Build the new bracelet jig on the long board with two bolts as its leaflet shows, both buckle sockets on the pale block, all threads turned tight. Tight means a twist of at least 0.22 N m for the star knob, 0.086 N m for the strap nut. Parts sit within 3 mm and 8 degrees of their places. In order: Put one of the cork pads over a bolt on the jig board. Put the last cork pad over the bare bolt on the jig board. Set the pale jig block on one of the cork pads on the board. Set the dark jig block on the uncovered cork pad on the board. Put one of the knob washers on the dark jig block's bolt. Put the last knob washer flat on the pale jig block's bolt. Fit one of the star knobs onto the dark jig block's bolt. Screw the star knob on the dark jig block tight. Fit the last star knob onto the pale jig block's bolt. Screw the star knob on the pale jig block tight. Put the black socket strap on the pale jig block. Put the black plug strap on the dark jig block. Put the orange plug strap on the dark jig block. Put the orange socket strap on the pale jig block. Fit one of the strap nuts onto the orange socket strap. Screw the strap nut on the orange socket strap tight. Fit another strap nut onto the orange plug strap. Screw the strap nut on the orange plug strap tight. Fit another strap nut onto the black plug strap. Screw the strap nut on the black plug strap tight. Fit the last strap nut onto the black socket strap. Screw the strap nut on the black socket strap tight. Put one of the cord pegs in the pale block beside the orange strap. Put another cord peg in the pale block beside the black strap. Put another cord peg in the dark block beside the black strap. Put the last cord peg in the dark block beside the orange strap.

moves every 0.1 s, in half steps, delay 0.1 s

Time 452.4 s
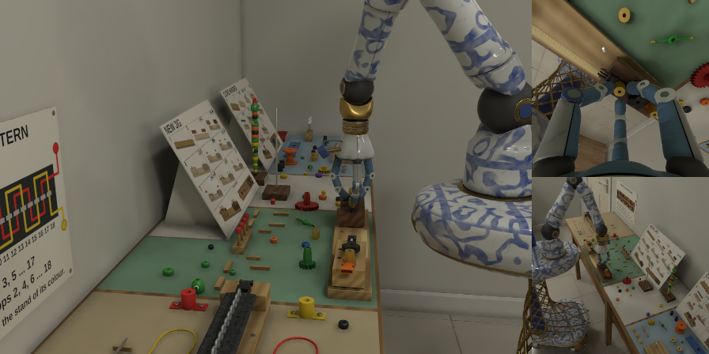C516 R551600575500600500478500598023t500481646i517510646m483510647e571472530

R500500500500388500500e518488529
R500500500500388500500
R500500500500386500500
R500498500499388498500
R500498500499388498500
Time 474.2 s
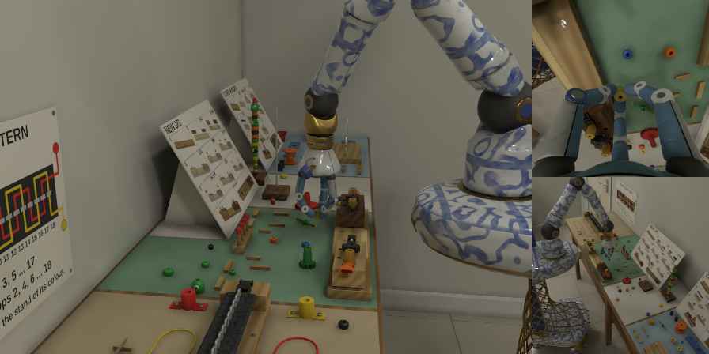C516 R531602556499600500436500577012t500486645i513507645m488506645e566476519

R532464396502464499500e572462450
R533468393501464497500e573464463
R531470394499466498500e573470472
R530472399499466498500e567474479
R527476414499470498500e556480487
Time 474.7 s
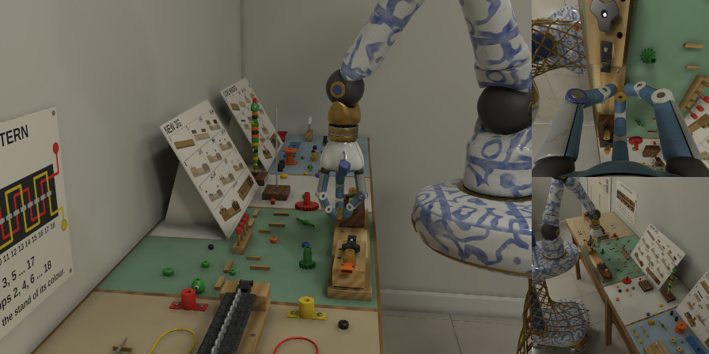C516 R539593527499600501414499552012t500486645i513507645m488506645e587467509

R520490440499480498500
R509510472499490498500
R503518492
R499510498
R500502500498500501500
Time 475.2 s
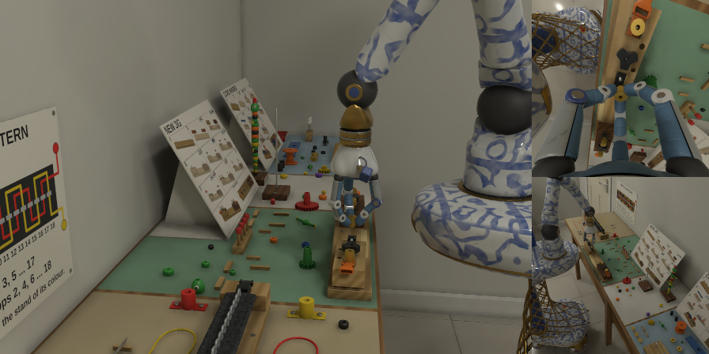C516 R542594519500600501410500543012t500486645i513507645m488506645e589466507

hold
hold
R500498500
hold
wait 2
R500516500497500499500
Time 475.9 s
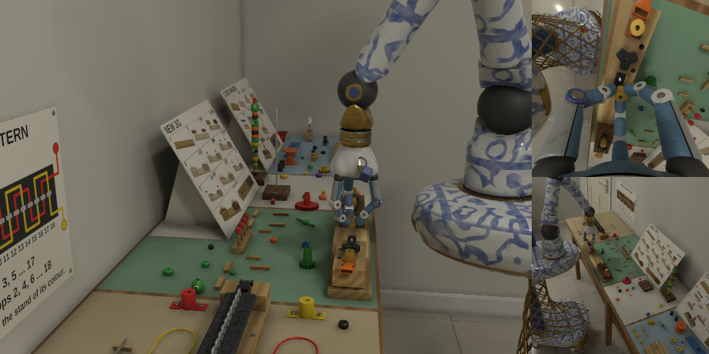C516 R542594519500600500410500543012t500486645i513507645m488506645e589466507

R502530499495500498500
R501526502
R501516502497500499500
R502512499m517489489
R500512500
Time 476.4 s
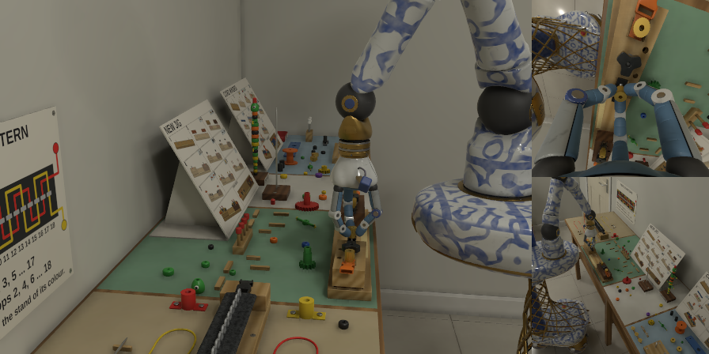C516 R542601519501600497410502543012t500486645i513507645m488506645e583469507

hold
hold
hold
hold
hold
R500500500
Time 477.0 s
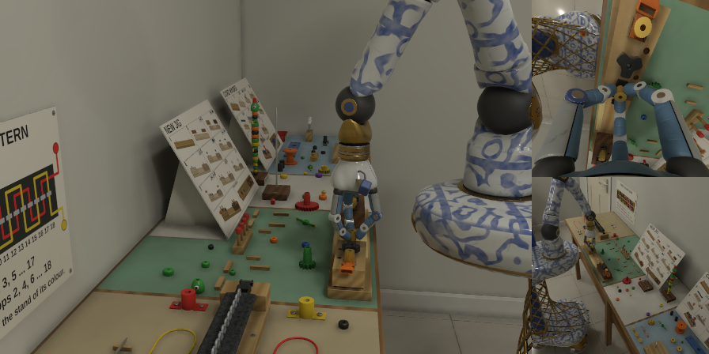C516 R542601519501600497410502543012t500486645i512507645m488506645e582469507

Ri484489490
hold
hold
R500504500t500512494i484491491m516490490
R500510500500502500500i485491491m515490491
R500508500500512500500m514491491
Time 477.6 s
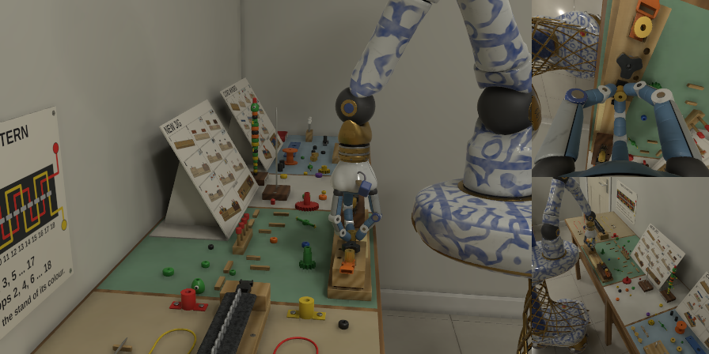C516 R542603519501600497410502544012t500486645i513507645m488506645e581470507

R500502500500526500500t500511494i486491491
R500502500500550500500t500511495i486492492m513491492
R502502499500574500500
R502500499500590500500e508508470
R503502501500600500500
